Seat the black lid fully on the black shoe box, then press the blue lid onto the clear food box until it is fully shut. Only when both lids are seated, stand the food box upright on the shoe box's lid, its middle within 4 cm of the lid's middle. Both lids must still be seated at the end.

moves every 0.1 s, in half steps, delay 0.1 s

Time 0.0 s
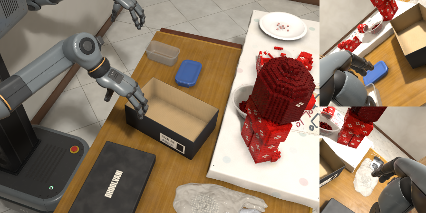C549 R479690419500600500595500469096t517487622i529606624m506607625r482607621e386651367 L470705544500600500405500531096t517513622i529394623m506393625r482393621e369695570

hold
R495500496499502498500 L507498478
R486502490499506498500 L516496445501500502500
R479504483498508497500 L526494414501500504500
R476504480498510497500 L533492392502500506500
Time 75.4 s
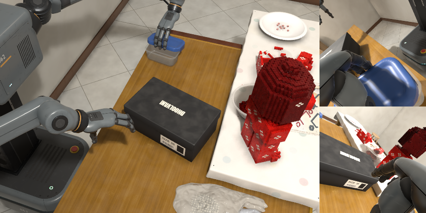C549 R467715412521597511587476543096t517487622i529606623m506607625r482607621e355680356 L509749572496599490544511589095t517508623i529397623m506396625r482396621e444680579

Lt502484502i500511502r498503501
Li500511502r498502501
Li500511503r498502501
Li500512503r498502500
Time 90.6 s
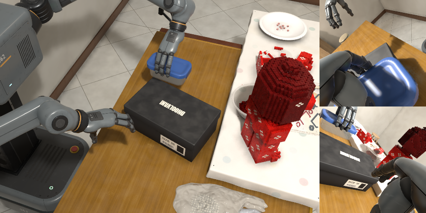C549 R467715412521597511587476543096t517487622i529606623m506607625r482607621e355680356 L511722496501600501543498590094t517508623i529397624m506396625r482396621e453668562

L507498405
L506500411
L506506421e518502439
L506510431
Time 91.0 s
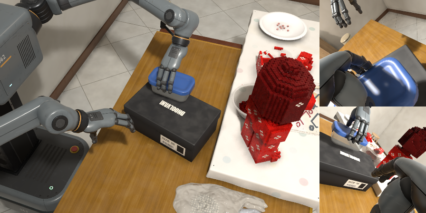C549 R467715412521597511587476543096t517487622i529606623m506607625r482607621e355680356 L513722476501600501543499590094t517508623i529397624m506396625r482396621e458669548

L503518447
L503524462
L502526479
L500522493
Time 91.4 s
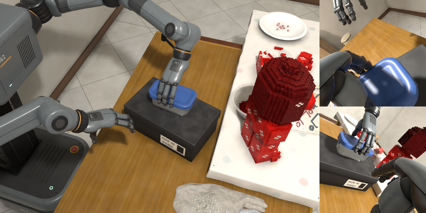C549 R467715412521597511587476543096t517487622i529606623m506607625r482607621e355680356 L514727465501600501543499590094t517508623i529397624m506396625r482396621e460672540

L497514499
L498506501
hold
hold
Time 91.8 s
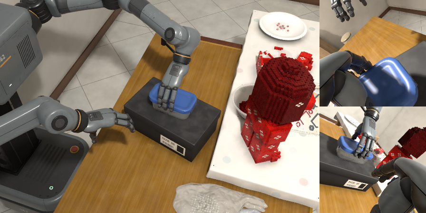C549 R466715412522597511587476543096t517487622i529606623m506607625r482607621e355680356 L514729464502600501543498590095t516508623i529397624m506396625r482396621e460673540

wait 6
Lt503481503i499513503m500503500
Lt501492502i499506501m500501500r500501500
L501504502t500501500i500500501m500499500r500499500
Li500499500
Lt500501500i500499500r500498500
Lt500501500i500499500
Lt500502499
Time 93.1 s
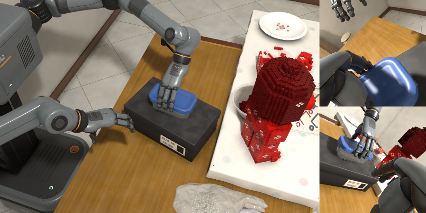C549 R466715412522597511587476543096t517487622i529606623m506607625r482607621e355680356 L514729464502600501543499590096t516511622i529394623m506395625r482394621e460673540

Lt500502499i500499500
hold
Lt500501500
hold
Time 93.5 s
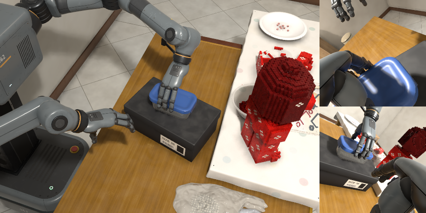C549 R466715412522597511587476543096t517487622i529606623m506607625r482607621e355680356 L514729464502600500543499590096t516513622i529391622m506395625r482393621e460673540

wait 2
Li500502501
L500500500
L500498500
hold
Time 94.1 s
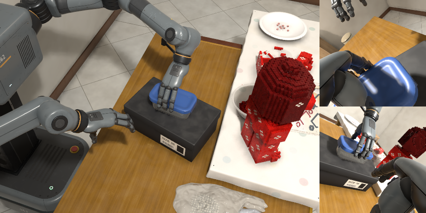C549 R466715412521597511587476543096t517487622i529606623m506607625r482607621e355680356 L514729464501600501543499590096t516513622i529391622m506395625r482393621e460673541

L501498502i500502501
hold
L501492502492500503500
L501486504483502507500
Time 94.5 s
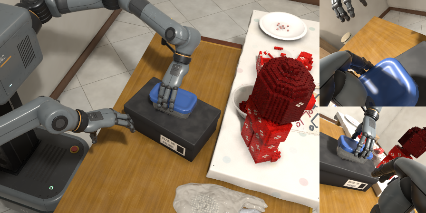C549 R466715412521597511587476543096t517487622i529606623m506607625r482607621e355680356 L514728464501600500543499590096t516513622i529393623m506395625r482393621e460673541

L503478508478502510500t500501500i500499500
L504470509479500512500t501501500m500499500
L503456508486500507500t501500500i500499500e499490506
L499440503i500499500m500499499e497476502
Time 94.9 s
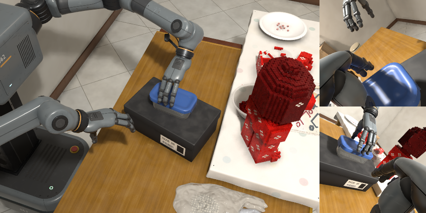C549 R467715412521597511587476543096t517487622i529606623m506607625r482607621e355679356 L514723466494599485543516589096t516514622i529394623m506394625r482393621e460674543

L496428505498500501500i500501500m500499499e495470503
L492426513i500501500e492468510
L490430521
L488442528
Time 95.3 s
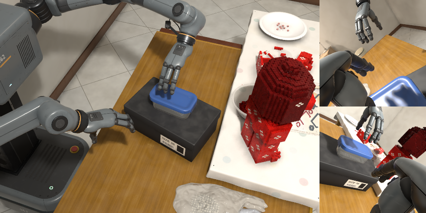C549 R466715412521597511587476543096t517487622i529606623m506607625r482607621e355680356 L513707468493598483543518588096t517513622i529397625m506393624r482393621e458667546

L486452529
L487460526
L490476517
hold
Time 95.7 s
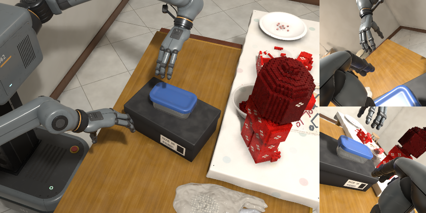C549 R466715412521597511587476543096t517487622i529606623m506607625r482607621e355680356 L511697473494598483543518588096t517513622i529398625m506393624r482393621e456664551

L500498500
hold
hold
hold
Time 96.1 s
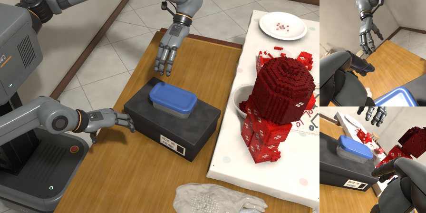C549 R467715412521597511587476543096t517487622i529606623m506607625r482607621e355680356 L510697474493598484543518588096t517513622i529398625m506393624r482393621e456664551

hold
hold
hold
hold
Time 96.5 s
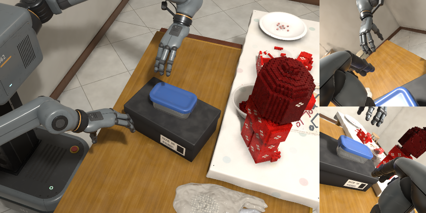C549 R467715412521597511587476543096t517487622i529606623m506607625r482607621e355680356 L510697474493598484543518588096t517513622i529398625m506393624r482393621e456664551

hold
hold
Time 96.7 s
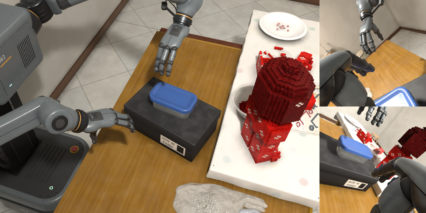C549 R466715412521597511587476543096t517487622i529606623m506607625r482607621e355680356 L510697474493598484543518588096t517513622i529398625m506393624r482393621e456664551

hold
hold
hold
hold
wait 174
done
